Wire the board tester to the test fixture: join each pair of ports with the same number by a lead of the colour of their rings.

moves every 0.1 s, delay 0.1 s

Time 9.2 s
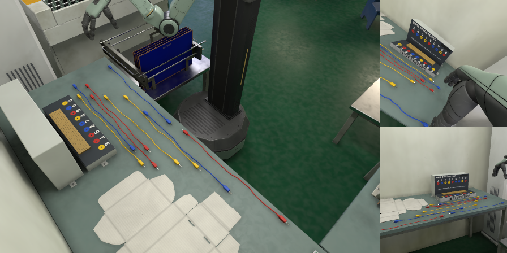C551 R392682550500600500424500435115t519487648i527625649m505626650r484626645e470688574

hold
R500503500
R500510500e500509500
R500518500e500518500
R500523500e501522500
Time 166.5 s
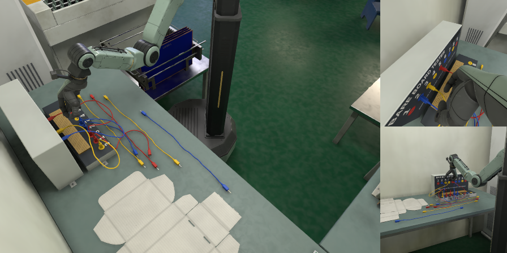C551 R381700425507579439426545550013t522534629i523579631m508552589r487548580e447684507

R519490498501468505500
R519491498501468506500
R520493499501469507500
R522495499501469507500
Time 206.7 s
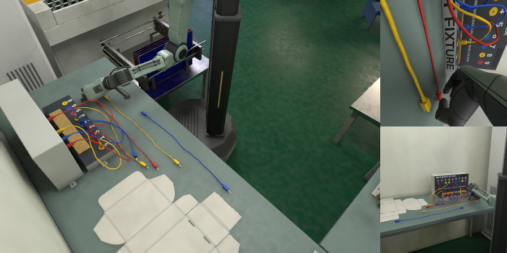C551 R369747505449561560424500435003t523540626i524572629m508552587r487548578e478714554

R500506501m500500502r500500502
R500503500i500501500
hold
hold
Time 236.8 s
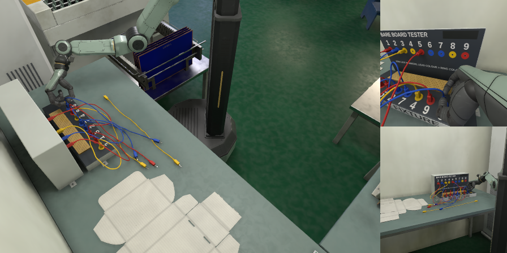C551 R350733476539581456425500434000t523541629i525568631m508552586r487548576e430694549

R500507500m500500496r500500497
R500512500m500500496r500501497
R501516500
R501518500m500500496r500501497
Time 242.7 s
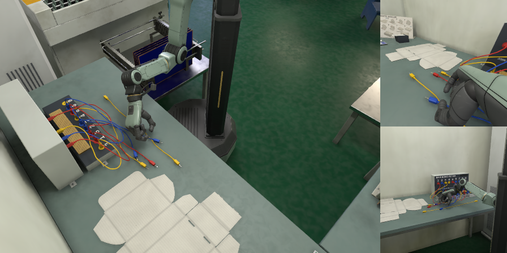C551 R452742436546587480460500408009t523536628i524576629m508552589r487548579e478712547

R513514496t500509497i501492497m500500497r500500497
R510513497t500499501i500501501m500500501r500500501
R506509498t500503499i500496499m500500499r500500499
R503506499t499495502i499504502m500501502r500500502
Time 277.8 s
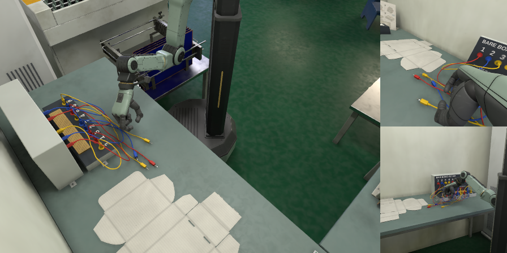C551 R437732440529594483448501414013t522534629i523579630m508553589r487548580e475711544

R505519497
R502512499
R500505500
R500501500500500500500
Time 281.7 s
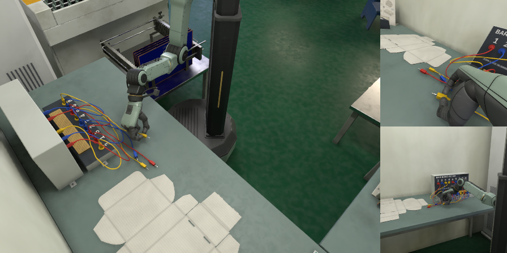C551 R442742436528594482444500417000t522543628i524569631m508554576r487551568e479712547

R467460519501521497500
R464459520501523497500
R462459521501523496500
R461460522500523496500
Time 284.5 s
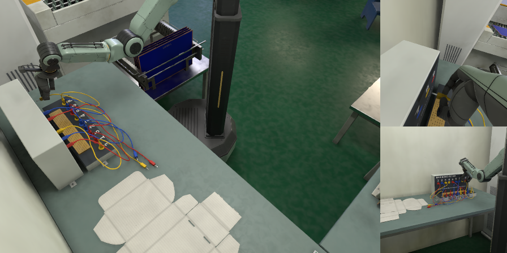C551 R336713464488591461444526579000t522543628i524569631m508554576r487551567e429678517

hold
R499501498500498500500
R497501497500497500500
R497501497
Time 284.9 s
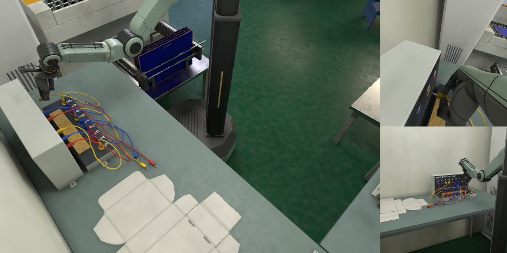C551 R336713464488591461442526578000t522543628i524569631m508554576r487551567e429678517

R498500498
R498500498
R497499497
R496499497
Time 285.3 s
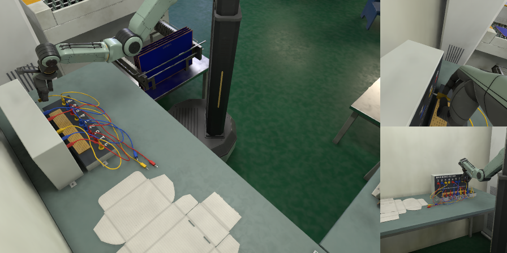C551 R335713463489591461442526577000t522543628i524569631m508554576r487551567e428676516

R497500497
hold
R499499498
hold
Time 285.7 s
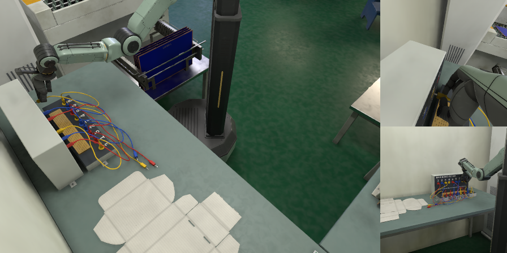C551 R334713462489591461442526577000t522543628i524569631m508554576r487551567e427675515

Rt506527483i507473479
hold
R497499498
R494500495
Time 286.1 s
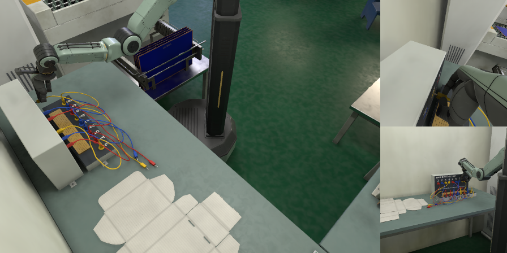C551 R334713462489591461442526577000t523542629i524569631m508554576r487551567e427675515

R494500496
R497499498
hold
hold
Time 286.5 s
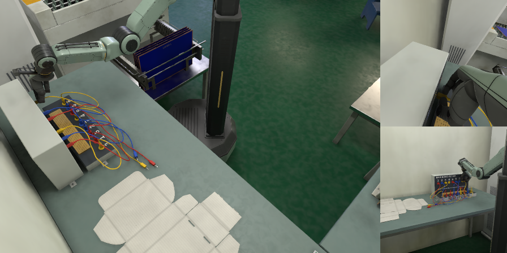C551 R332713461489591461442526577000t523542629i524569631m508554576r487551567e426673514

R499500499t504523487i505477484
R500500500t502509496i502490495
Rt500499500i500500501
Ri500501500
Rt500499500
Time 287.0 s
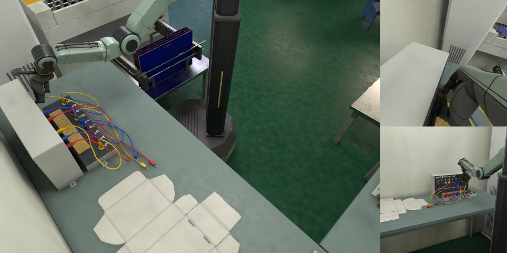C551 R332713460488591461442526577001t523541629i524570632m508554576r487551567e426673514

R501501501499500501500t501499499i500501499
R504502503497501504500t500497499i499502499
R507503505495502507500t500495500i499506499m500499503r500499503
R508503506494503508500i499505499m500500507r500499506
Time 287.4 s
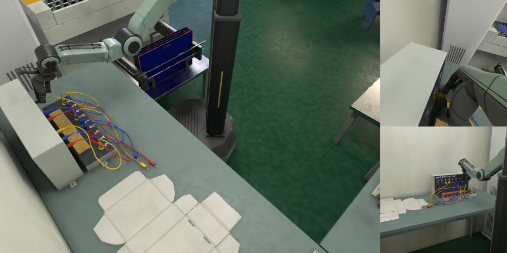C551 R333714461484590458441526577005t523539628i524572631m508554576r487551568e427676516

R507503506494503508500t500499501i500502500m500500507r500499506
R504502503496502505500m500500507r500499507
R502501501m500499506r500499506
Rm500499505r500499505
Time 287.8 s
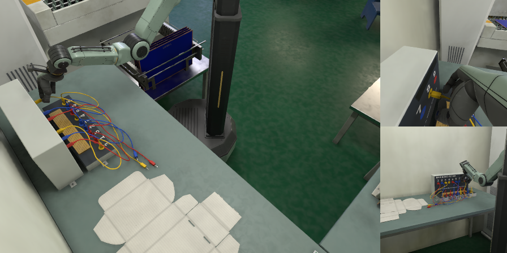C551 R335714463475584453442526577009t523537629i524576631m508553585r487549576e434685520

R500500500m500500503
Rt500501500i500498500
Rt499504500i500495500
hold
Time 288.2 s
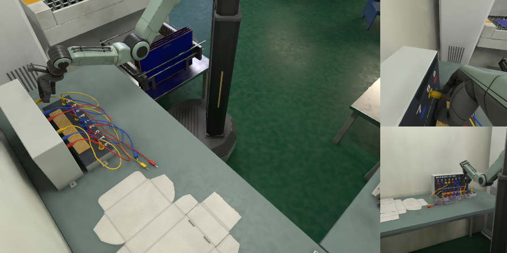C551 R335714463475584453442526577007t523537629i524574631m508552589r487549580e434685520

Ri501495500
Rt500503500i500495500
Ri501495500
Rt501504500i501495500
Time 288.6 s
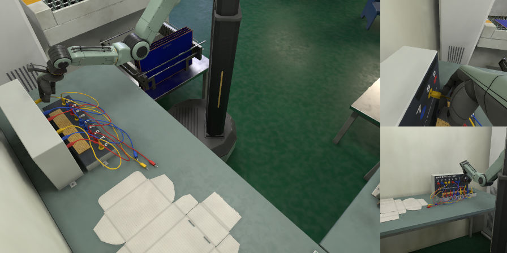C551 R335714463475585453442526577000t522542629i524568631m508552589r487549580e434685520

Rt500504500i500495500
Rt501505497i501495497
Rt502516490i503484489m500500497r500500497
Rt504526482i506476481m500500496r500500496
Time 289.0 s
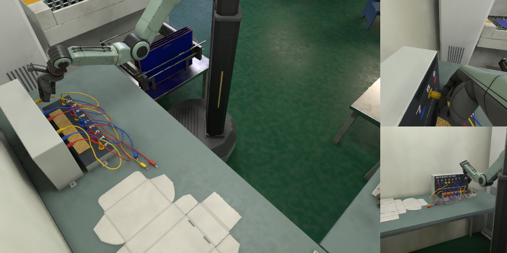C551 R335714463475585453442526577000t522543630i525566632m508552589r487549580e434685520

Rt505530479i506473477
Rt505531479i506471477m500500496r500500497
R498500497m500500496r500500497
R495500495m500500496r500500497
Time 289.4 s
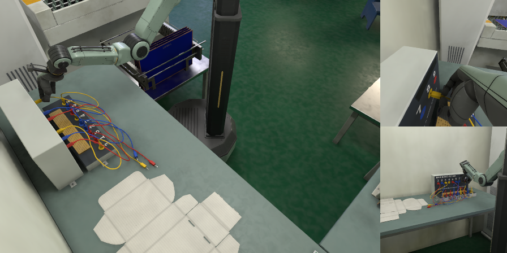C551 R335714463475585453442526577000t521543630i524567632m508553584r487549575e434685520

R492500493t506530478m500500496r500501497
R491500491m500500496r500501497
R489500489
R488501488m500501497r500501497
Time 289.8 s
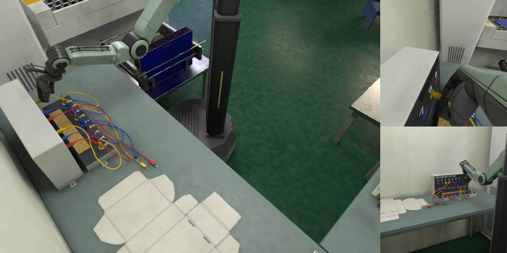C551 R334714462475585453442526578000t519544630i524567632m508553578r487550571e433683519

hold
hold
R497498496t510530480i507470478r500501499
R501498500
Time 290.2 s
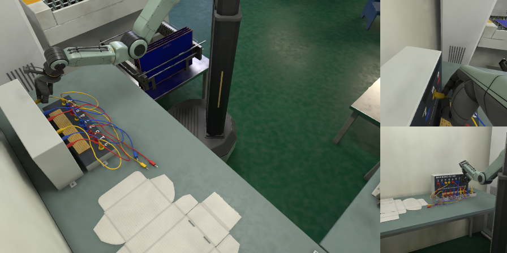C551 R333714461475585453442526577000t516545629i524567631m508554576r487551568e432682518

R504499502
R506499504
hold
hold
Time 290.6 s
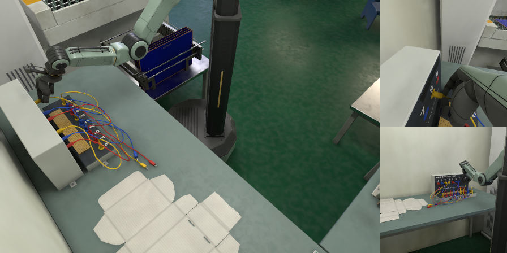C551 R334715462476585453442526577000t520547629i525563630m508554576r487551568e433684520

R500496500t506528480i506474480
R500495501
R500495500
hold
Rt505519487i504483488m500500502r500499502
R499496499t502501496i500501497m500500505r500497507
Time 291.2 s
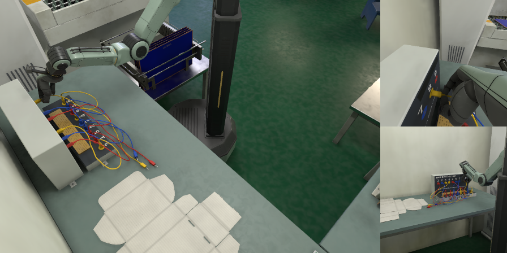C551 R335715462475585453442526577000t521548629i525563630m508554576r487551568e434684520

Rt501488501i498514500m500497510r500499508
Rt501486502i498516501m500499510r500499507
R499498499t501487501i498515501r500499506
R499501500t500495500i499505501m500501504
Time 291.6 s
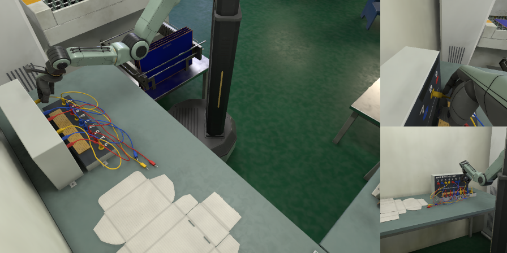C551 R334714462474584453442526577006t522538629i524575630m508551586r487549576e434684520

R501498502t500500499i500500501
R504495505i500498500
R507489506500499500500i500498500
R509484506500498500500
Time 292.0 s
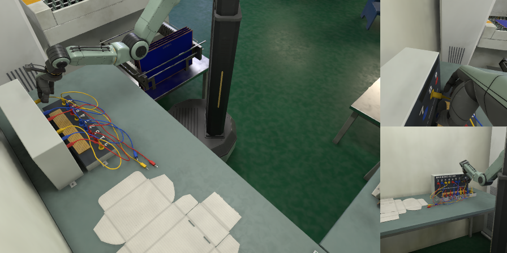C551 R335713462475584453442526577013t522534629i523580631m508552590r487548580e434684520

R515480502500495501500
R524478497500492501500
R534477489500488502500
R541479483500484503500
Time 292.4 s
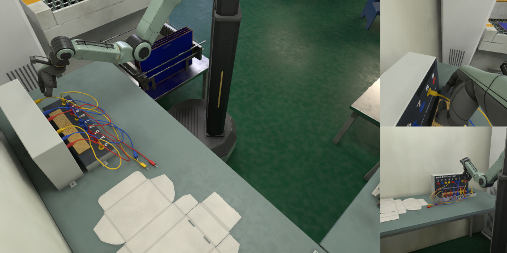C551 R342704463477584451436525573013t522534629i523579631m508552590r487548580e437688521

R547483478500481503500
R550487475500480503500
R552491473500479503500
R553495472500479502500
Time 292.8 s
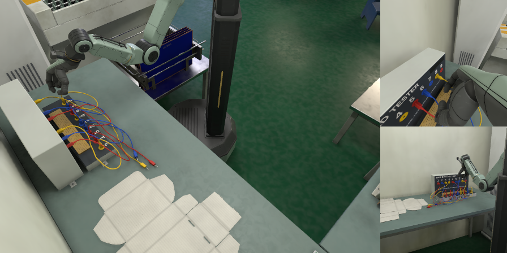C551 R362696454486583446418521553013t522534629i523579631m508552590r487548580e446694522

R554498472500479502500
R554500472500479503500
R554500472499479503500
R554500473499479503500
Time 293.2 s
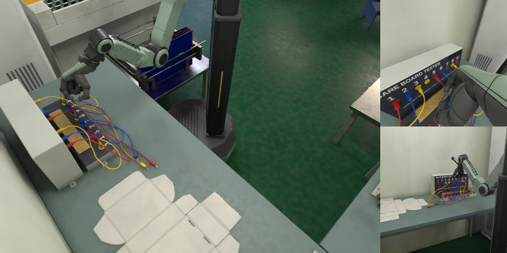C551 R386695442500583444405516525013t522534629i523579631m508552590r487548580e457699522

R554501472499479503500
R553502472500479502500
R550506474500479503500
R546511476499479503500
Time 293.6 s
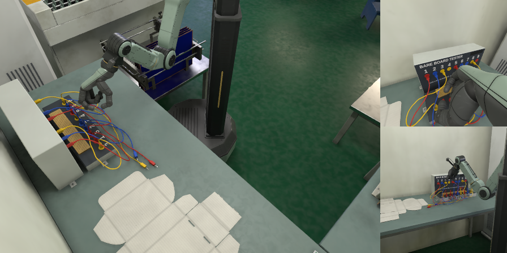C551 R410695430513583446401512495013t522534629i523579631m508552590r487548580e465702523

R541520478499479502500
R536528480499479502500
R531537483500479503500
R528542485499480503500
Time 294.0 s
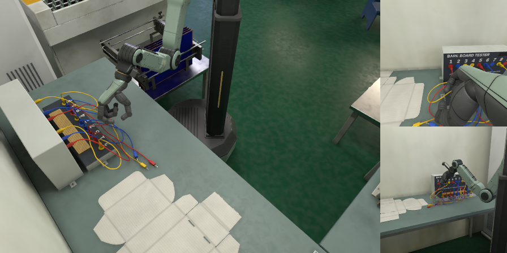C551 R429703420525584452407507464013t522534629i523579631m508552590r487548580e471705526

R526544486499480503500
R525545486499480503500
R523544487499482503500
R520542489499485502500
